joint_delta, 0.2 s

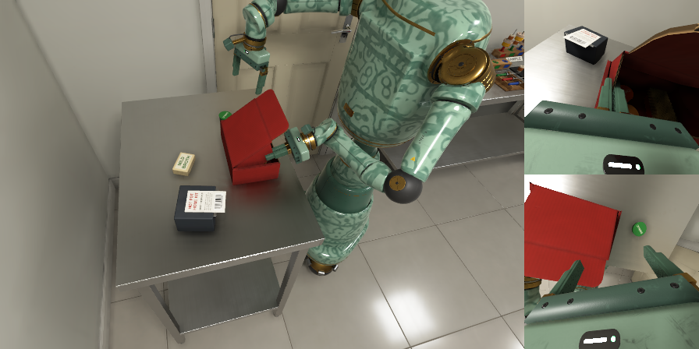R joints 82 29 -73 97 120 -127 86, 488 -127 249, 12 -3 -99, 40 -91 8, 108. L joints 41 31 -85 112 -5 -92 122, 476 91 110, 95 -4 -30, -3 -100 6, 2. Torso joints 457. Base. Camera 750 699 809, -25 -59 -77, -95 32 7

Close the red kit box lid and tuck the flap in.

R416424621333458588300500 L500500500500500500500520 B500500500
